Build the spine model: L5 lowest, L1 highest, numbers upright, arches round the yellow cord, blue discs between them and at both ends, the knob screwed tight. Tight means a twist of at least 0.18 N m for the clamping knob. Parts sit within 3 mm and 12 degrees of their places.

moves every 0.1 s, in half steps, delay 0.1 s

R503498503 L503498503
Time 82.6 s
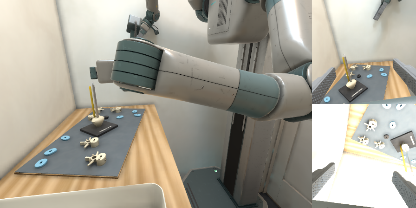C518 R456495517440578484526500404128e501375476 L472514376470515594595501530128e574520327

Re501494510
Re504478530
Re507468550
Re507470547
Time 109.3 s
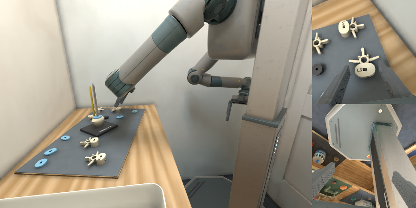C518 R628608477470585457570488429128e567538521 L433582503447584513523500597064e463528410

L496510501
L489522503
L489536503500502500500e499498504
L492538503e497496503
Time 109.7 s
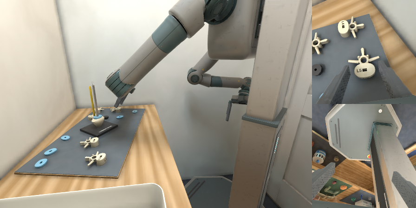C518 R628608477470585457570488429128e567538521 L432585504447584513523500597064e463528411

L496536501e496496504
L499530499e499498504
L501520499e499498504
hold
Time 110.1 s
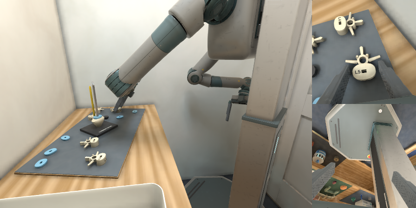C518 R628608477470585457570488429128e567538521 L431591504447584513524500597064e463527411

hold
L503498500500500500479
hold
L503498500e493490504
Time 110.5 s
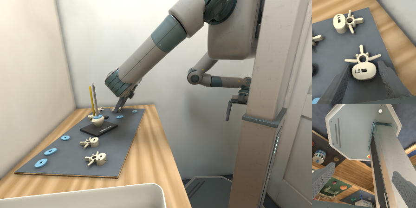C518 R628608477470585457570488429128e567538521 L431592504447584513524500597051e463527411

hold
hold
hold
hold
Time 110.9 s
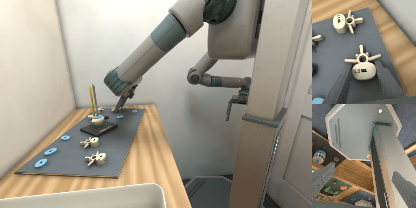C518 R628608477470585456570488429128e567538521 L431592504447584513524500597051e462526411

L501480499e484482504
L500458494e470464499
L496426476500504500500e458448477
L492408452500506497500
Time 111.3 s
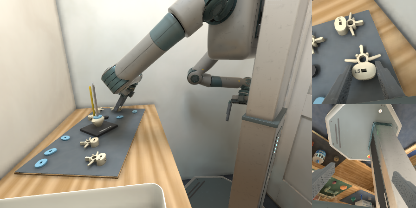C518 R628608477470585456570488429128e567538521 L431586503447584513525500597051e458521410

L487396428500510497500
L483394412500512497500
L482394405499514499500
L480394404499514499500
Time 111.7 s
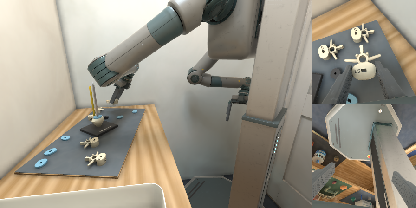C518 R628608477470585457570488429128e567538521 L428569490449584517531500595051e451511394

L483394407499514501500
L483390409499514501500
L485386414499514501500e483410401
L483382415500512500500e489406404
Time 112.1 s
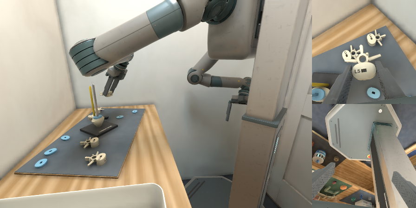C518 R628608477470585456570488429128e567538521 L425552475450584521539500592051e447498377

L485382417500512500500e499414402
L485384417500512500500
L487394408500514500500
L487404400500514500500
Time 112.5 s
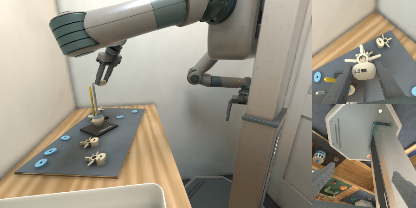C518 R628608477470585457570488429128e567538521 L422533460452584525546500589051e448483359

L492424390499514501500
L493446391500514503500
L496484417500512500500
L499514451
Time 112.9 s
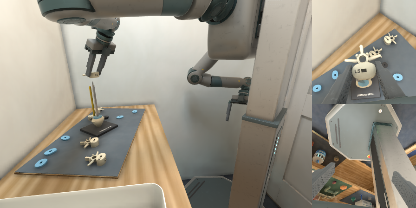C518 R628608477470585457570488429128e567538521 L420523443453584529553500585051e457465339

L501524482
hold
hold
hold
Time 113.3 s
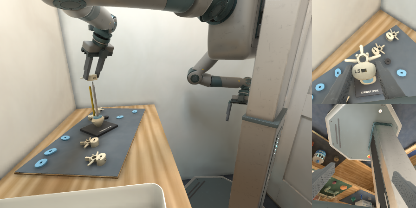C518 R628608477470585456570488429128e567538521 L420526440454584529554500584051e458463336

hold
hold
hold
L501500499
L501502499500500503500
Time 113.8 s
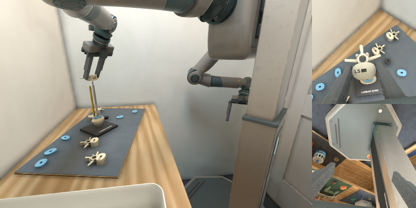C518 R628608477470585457570488429128e567538521 L420526440454584529554500584051e458463336

L503506500
L503508500
L504510501500500500500
L503510500
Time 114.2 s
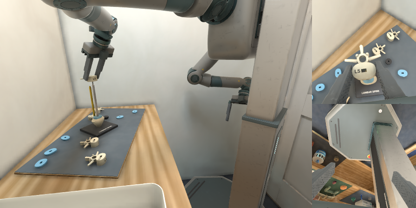C518 R628608477470585457570488429128e567538521 L420528440453584529554501584051e458464336

L503510500
L503508500
L503508500
L503510500
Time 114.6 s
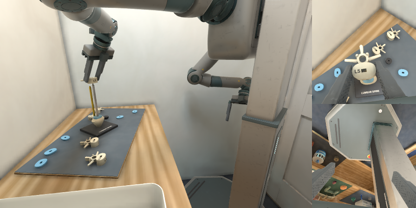C518 R628608477470585457570488429128e567538521 L420530440454584529554500584051e458464337

L503510500
L503510500
L503510500
L504510499
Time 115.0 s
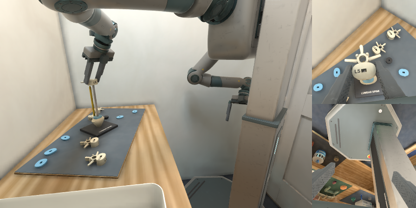C518 R628608477470585457570488429128e567538521 L420532440454584529554500584051e458465337

L504508499
hold
L503500500
hold
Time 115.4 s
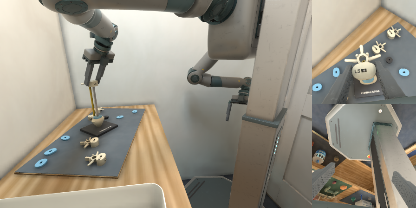C518 R628608477470585457570488429128e567538521 L420534440454584529554500584051e458465337

hold
L503512500
L503530500
L503558500
L503578500
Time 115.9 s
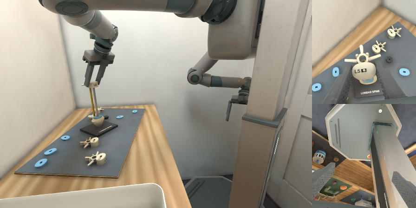C518 R628608477470585457570488429128e567538521 L420537440454584529554500584051e458467337

L503594500
L504600499
L504602499
L504600499
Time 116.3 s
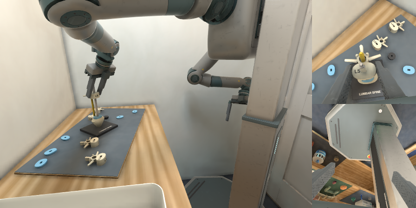C518 R628608477470585457570488429128e567538521 L420553440454584529554500584051e457474339

L503594500e496544521
L503584500
L503564500
L503544500500500500513
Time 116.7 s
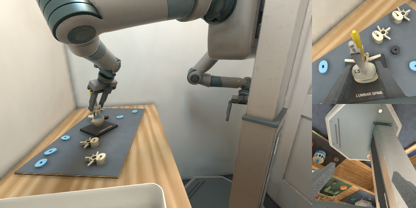C518 R628608477470585457570488429128e567538521 L420569440454584529554500584051e457481342

L504524499
hold
hold
hold
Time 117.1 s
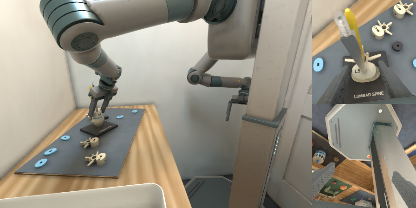C518 R628608477470585457570488429128e567538521 L420573440454584529554500584064e457482343

hold
L516494493
L535492484
L568492486496494493500
L595496499493490487500
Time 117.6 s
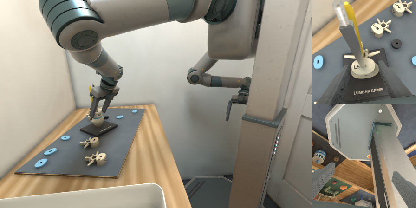C518 R628608477470585457570488429128e567538521 L424573438454584528553500585064e458481341

L605498534490482484500
L596498568493478487500
L573494599497476494500e479608612
L555490615500476503497
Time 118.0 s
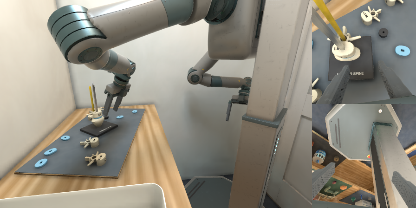C518 R628608477470585457570488429128e567538521 L440573447458589520543500590064e455494352

L544488623501476507500
L542490625503476508500
L545500625503476508500
L548512622503478508500e511580661
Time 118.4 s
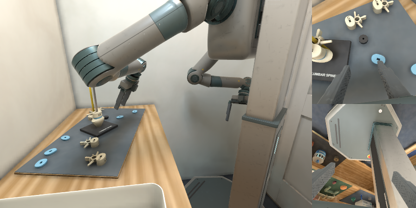C518 R628608477470585457570488429128e567538521 L447572468452587515530500595061e455512377

L552526617503478508500e505548664
L555536612501480507500e498518665
L556544605501480504500e498498663
L554546596501482504500e501488651
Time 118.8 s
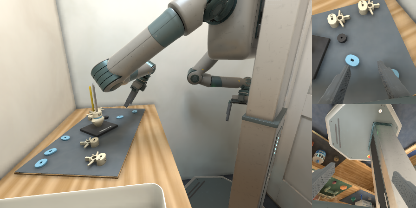C518 R628608477470585457570488429128e567538521 L456578487448585509518500598061e455518404

L542538576500486503500e503482624
L532528555501490501500e504482592
L518514530500494500500e501486552
L511506511
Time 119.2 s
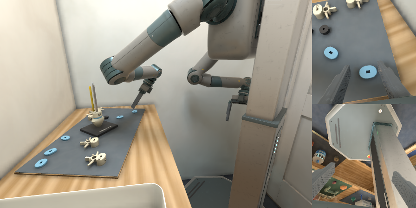C518 R628608477470585456570488429128e567538521 L461583498446584506511500599061e456516422

hold
hold
hold
hold
hold
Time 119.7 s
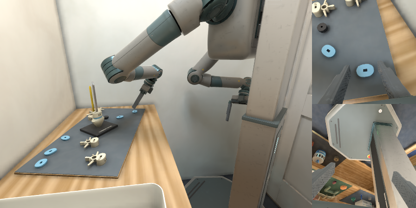C518 R628608477470585456570488429128e567538521 L462584499446584505510500599061e456515423

L501498499
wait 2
L497508500e497496503
L492518500e496492504
L487532501e492484508
L486540500e493482513
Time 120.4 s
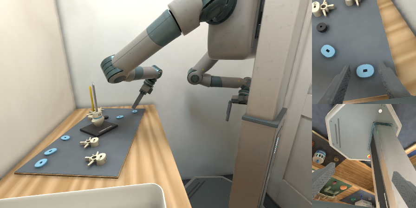C518 R628608477470585456570488429128e567538521 L461586499446584505510500599061e455514423

L492538500e493484516
L496530499e496488513
L500518500e499492510
hold
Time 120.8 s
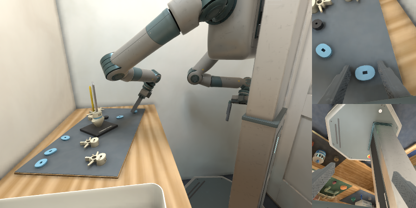C518 R628608477470585456570488429128e567538521 L459592499446584505510501599061e454512425

hold
L501498499500500500478
L501498499
hold
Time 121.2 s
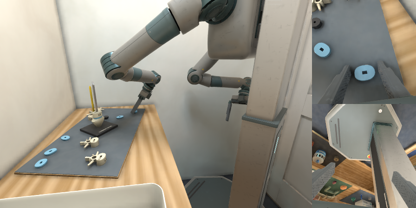C518 R628608477470585456570488429128e567538521 L459593499446584505510501599046e454512426

hold
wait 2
L501482499500500500490
L499462496
L489434483501504501500
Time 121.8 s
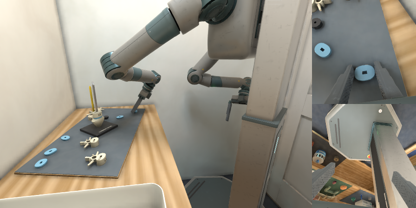C518 R628608477470585456570488429128e567538521 L459591499446584505510500599046e453511425

L476416462500510500500
L462406442500516500500
L451406428500520500500e446420401
L446406424500522500500
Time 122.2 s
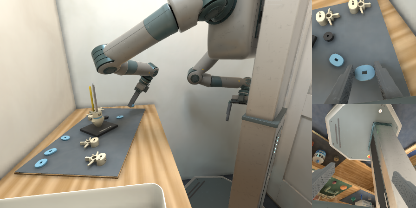C518 R628608477470585456570488429128e567538521 L453576491446584510518500598046e446501414

L445406425500522500500
L445402428499522499500
L444400432499520501500
L445398433499520501500e487414385
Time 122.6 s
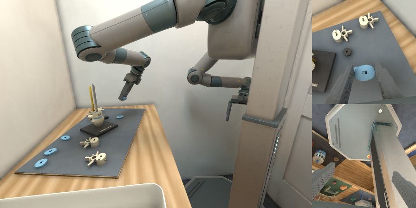C518 R628608477470585456570488429128e567538521 L443560479448584517531500595046e440487393

L446398435500518500500e496412385
L446396435500518500500
L446396435500518500500
L445396433500518500500
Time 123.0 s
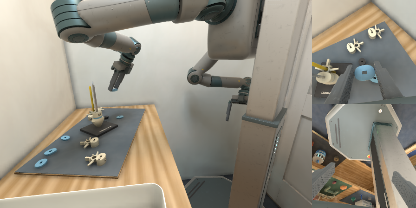C518 R628608477470585456570488429128e567538521 L434543467450584522541500591046e441473373

L446400429500518500500
L449408421500516500500
L452420409499514501500
L458440401499512501500
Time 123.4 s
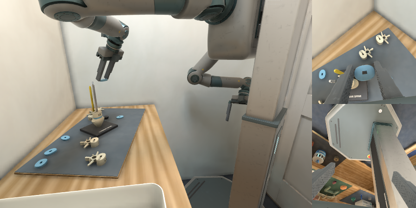C518 R628608477470585457570488429128e567538521 L425528454453584527550500587046e448463352

L463464401499510501500
L475496426
L489520458
L497524486
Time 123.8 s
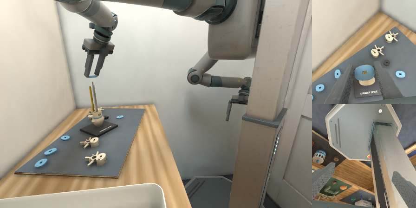C518 R628608477470585457570488429128e567538521 L420525441454584529554501584046e457459338

hold
hold
L504498499
hold
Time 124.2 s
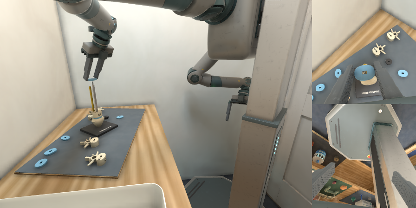C518 R628608477470585456570488429128e567538521 L419527441454584528554501584046e457460337

hold
hold
hold
L503498503
hold
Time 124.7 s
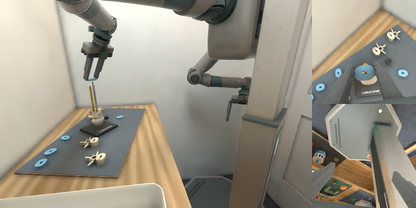C518 R628608477470585457570488429128e567538521 L419527440454584528554501584046e457460337

hold
L503496500501502501500
hold
hold
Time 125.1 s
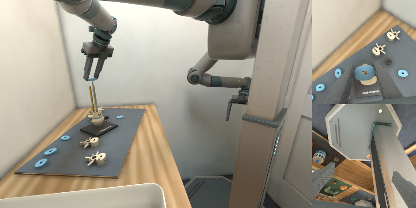C518 R628608477470585457570488429128e567538521 L419527441454584529554501584046e457460337

L506498500500500500500
L504500501
L504504501500502500500
L503506500
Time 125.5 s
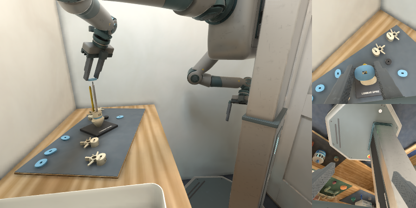C518 R628608477470585457570488429128e567538521 L419527441454584529554501584046e457460337

L503508500
L503510500500502500500
L503510500
L503510500
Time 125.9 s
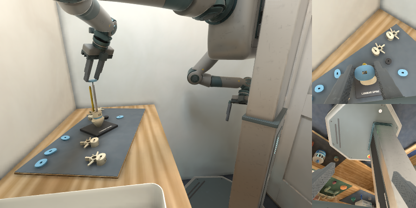C518 R628608477470585457570488429128e567538521 L419529441454584530555501583046e457460337

L503510500
L503510500
L504510499
L504510499
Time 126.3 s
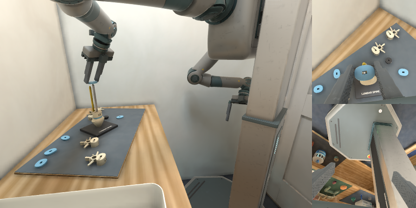C518 R628608477470585457570488429128e567538521 L419531441454584530556501583046e457460337

L503510500
L503510500
L503510500
L503508500
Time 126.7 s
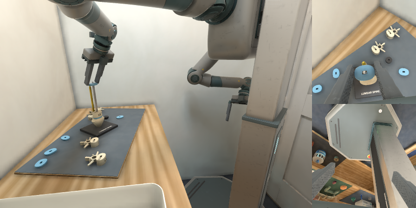C518 R628608477470585457570488429128e567538521 L419534441454584530556501583046e457461338

hold
hold
hold
L503510500
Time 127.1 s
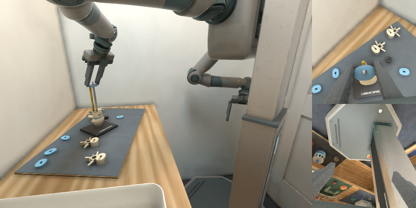C518 R628608477470585457570488429128e567538521 L419535441454584530556501583046e457461338

L503524500
L503548500
L503564500
L503580500
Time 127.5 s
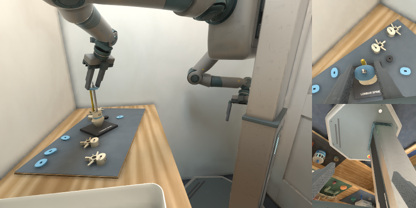C518 R628608477470585457570488429128e567538521 L419541441454584530555501583046e456463339

L504586501
L503588500e484522527
L503588500
L503580500
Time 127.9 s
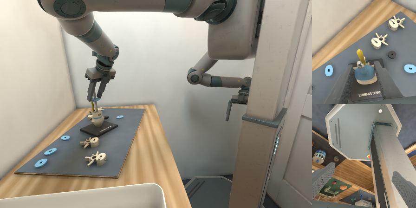C518 R628608477470585457570488429128e567538521 L419557441454584530555501583046e454467343

L504568499
L504552499
L503534500500500500514
L503518500
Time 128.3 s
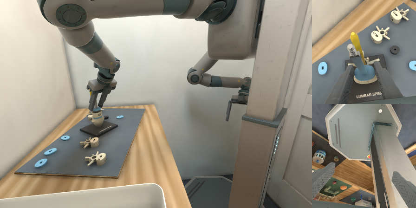C518 R628608477470585457570488429128e567538521 L419567441454584530556501583047e453470346

hold
hold
L503498500
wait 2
L517494492
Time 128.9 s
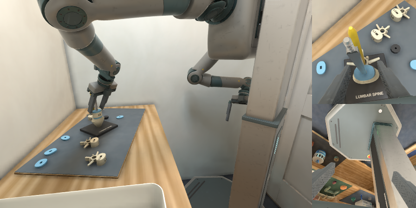C518 R628608477470585457570488429128e567538521 L419568441455584530556501583060e452471346

L530486482500502500500
L540458472499510499500
L538426470497520497500
L525394477496530496500
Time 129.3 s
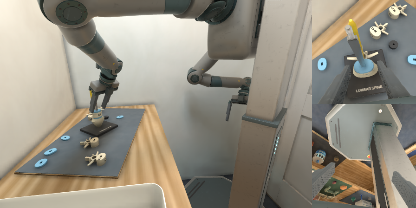C518 R628608477470585457570488429128e567538521 L424563437457584531559501580060e456467340

L513376487496536493500
L500368494494540492500
L496366499493540493500
L492370506492542494500
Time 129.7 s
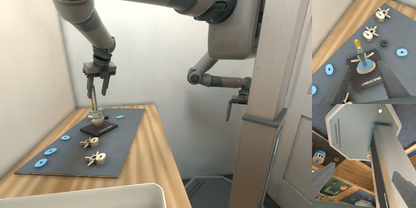C518 R628608477470585457570488429128e567538521 L425542435467587537575501566060e463459331

L490380518490544493500
L484412549487542490500
L476448583483538489500
L470492606482532490500e409518624
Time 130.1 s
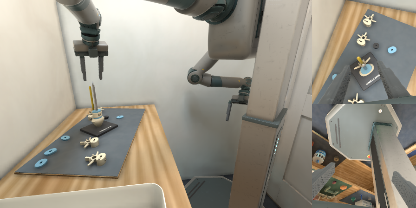C518 R628608477470585457570488429128e567538521 L422526441481591537589500546060e459458336

L464526614483528491500e415518633
L466554607487528496500
L466572596490528499500
L466588585493528499500
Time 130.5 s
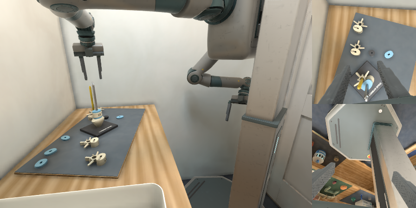C518 R628608477470585456570488429128e567538521 L415533460491595531595499530060e445462357

L465598578494528500500
L463602576496530501500
L463604576496530501500
L463604576496530501500
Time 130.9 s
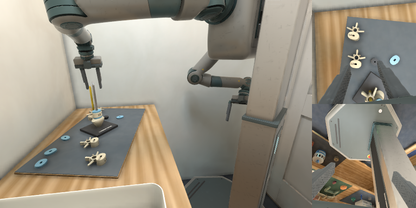C518 R628608477470585457570488429128e567538521 L409550473497596529599499513060e440470375

L462604575496530501500
L463604573496530501500e494554622
L462604572497530503500e501556626
L463600571497528503500
